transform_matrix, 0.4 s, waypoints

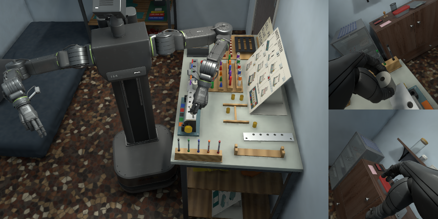R 442 -372 292, 31 14 -94, 85 40 34, 71, tips 13 -3 105, 20 81 105, 5 81 106, -8 34 56, -18 33 50. L 360 281 174, -8 -30 -95, -96 28 0, 23, tips 13 -22 104, 20 -56 105, 5 -58 105, -8 -36 47, -18 -35 43. Base. Camera 1298 59 1190, -69 6 -72, 17 98 -7
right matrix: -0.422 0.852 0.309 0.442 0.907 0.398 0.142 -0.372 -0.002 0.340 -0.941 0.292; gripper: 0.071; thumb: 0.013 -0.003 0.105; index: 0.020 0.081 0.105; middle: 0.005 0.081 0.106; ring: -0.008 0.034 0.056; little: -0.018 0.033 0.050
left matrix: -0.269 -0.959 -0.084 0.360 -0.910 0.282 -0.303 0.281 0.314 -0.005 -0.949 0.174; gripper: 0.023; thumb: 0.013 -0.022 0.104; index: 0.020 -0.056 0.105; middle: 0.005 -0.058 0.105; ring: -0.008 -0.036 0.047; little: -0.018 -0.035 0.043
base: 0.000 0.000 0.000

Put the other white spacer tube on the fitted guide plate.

right matrix: -0.422 0.852 0.309 0.442 0.907 0.397 0.143 -0.372 -0.001 0.340 -0.940 0.292; gripper: 0.072; index: 0.020 0.082 0.106; middle: 0.005 0.082 0.106; little: -0.017 0.033 0.050
left matrix: -0.269 -0.959 -0.085 0.360 -0.910 0.282 -0.303 0.281 0.315 -0.004 -0.949 0.141; gripper: 0.008; thumb: 0.015 -0.047 0.095; index: 0.018 -0.045 0.102; middle: 0.005 -0.043 0.099; ring: -0.008 -0.035 0.048
